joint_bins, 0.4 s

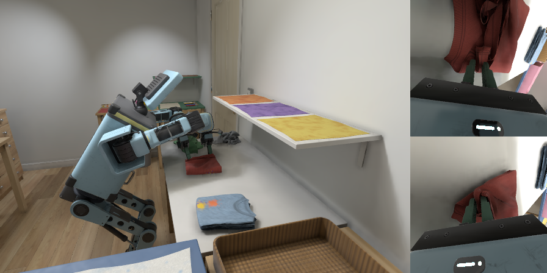R joints 142 -8 -116 71 -77 106 75, 528 -39 36, 1 -61 -79, -8 -79 61, 12. L joints 123 33 -91 131 69 -53 103, 398 -31 34, 16 -62 -77, -9 -78 62, 17. Torso joints 275. Base. Camera 202 -1273 598, 22 92 -33, 97 -24 -1

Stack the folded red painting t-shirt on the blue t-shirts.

118 126 144 118 113 142 127 38 130 134 129 130 134 129 123 38 127 128 128 128
